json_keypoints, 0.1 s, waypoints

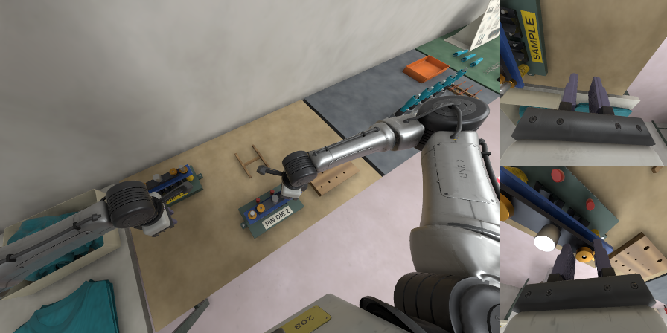R 346 -226 142, 0 0 -100, 82 -57 0, 33. L 400 161 196, 0 0 -100, -99 -11 0, 21. Base. Head -24 62. Camera 218 -26 709, 42 -19 -89, -41 -91 0
{"right": {"points": [346.5, -225.8, 261.8, 324.3, -210.8, 141.8, 368.0, -241.1, 141.7]}, "left": {"points": [400.7, 160.5, 315.7, 379.9, 158.2, 195.7, 421.1, 162.9, 195.7]}, "base": [0.0, 0.0, 0.000], "head": [-0.421, 1.090]}

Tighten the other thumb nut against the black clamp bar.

{"right": {"points": [345.1, -223.5, 261.8, 319.7, -215.0, 141.9, 370.0, -232.5, 141.8]}, "left": {"points": [400.3, 162.0, 315.5, 379.9, 159.0, 195.5, 421.1, 163.3, 195.6]}, "base": [0.3, 0.1, 0.000], "head": [-0.418, 1.090]}
